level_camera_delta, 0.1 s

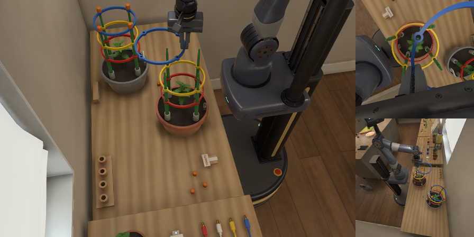R 15 755 816, -2 100 0, -100 -2 2, 5. Base. Camera 1213, -1 83 56, 100 1 0

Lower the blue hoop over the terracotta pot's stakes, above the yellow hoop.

R549511494499502499495 B500500500
